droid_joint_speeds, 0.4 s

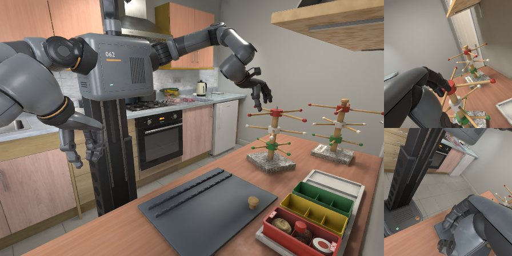R joints 11 83 -22 101 -62 86 79, 387 -299 258, 0 0 -100, -41 91 0, 22, tips 17 28 123, 25 67 125, 6 66 125, -13 40 66. L joints 101 70 -107 100 -121 98 -37, 575 343 332, 30 27 -91, 0 -96 -28, 66, tips 17 -5 123, 27 -88 125, 6 -88 125, -13 -40 67. Torso joints 832. Base. Camera 873 -457 474, -62 72 -30, 76 65 0

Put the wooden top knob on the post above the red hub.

[0.00, 0.00, 0.00, 0.00, 0.00, 0.00, 0.00, 0.77, 0.000, 0.000, 0.000, 0.000, 0.000, 0.000, 0.000, 0.000, 0.000, 0.000, 0.000, 0.000, -0.17, -0.69, 0.07, -0.40, 0.01, 0.04, -0.04, 0.32, 0.000, 0.000, 0.000, 0.000, 0.000, 0.000, 0.000, 0.000, 0.000, 0.000, 0.000, 0.000, 0.000, 0.000, 0.000, 0.000]
